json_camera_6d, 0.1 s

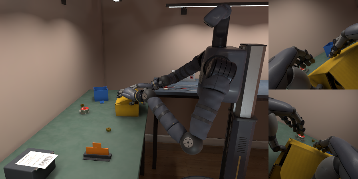R 5 56 1258, -52 85 11, -85 -53 3, 96, tips 13 -22 118, 21 104 125, 3 106 125, -13 107 122, -29 104 102. L -47 62 1187, -32 55 77, 68 70 -21, 57, tips 16 -14 122, 21 -86 126, 4 -86 125, -13 -87 121, -28 -89 109. Base. Camera 501, 0 -96 -28
{"right": {"position": [0.005, 0.056, 1.258], "rotation": [-0.087, 0.077, -0.993, -0.848, -0.528, 0.033], "gripper": 0.096, "thumb": [0.013, -0.022, 0.118], "index": [0.021, 0.104, 0.125], "middle": [0.003, 0.106, 0.125], "ring": [-0.013, 0.107, 0.122], "little": [-0.029, 0.104, 0.102]}, "left": {"position": [-0.047, 0.062, 1.187], "rotation": [0.655, -0.460, 0.600, 0.684, 0.698, -0.212], "gripper": 0.057, "thumb": [0.016, -0.014, 0.122], "index": [0.021, -0.086, 0.126], "middle": [0.004, -0.086, 0.125], "ring": [-0.013, -0.087, 0.121], "little": [-0.028, -0.089, 0.109]}, "base": [0.000, 0.000, 0.000]}

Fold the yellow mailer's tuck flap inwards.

{"right": {"position": [-0.013, 0.036, 1.251], "rotation": [-0.085, 0.074, -0.994, -0.886, -0.462, 0.042], "gripper": 0.096, "thumb": [0.014, -0.016, 0.120], "index": [0.021, 0.106, 0.124], "middle": [0.004, 0.106, 0.125], "ring": [-0.013, 0.107, 0.122], "little": [-0.028, 0.104, 0.103]}, "left": {"position": [-0.047, 0.071, 1.191], "rotation": [0.652, -0.462, 0.601, 0.689, 0.692, -0.216], "gripper": 0.076, "thumb": [0.016, 0.004, 0.121], "index": [0.021, -0.086, 0.126], "middle": [0.004, -0.086, 0.125], "ring": [-0.013, -0.087, 0.121], "little": [-0.027, -0.089, 0.109]}, "base": [0.000, 0.000, 0.000]}
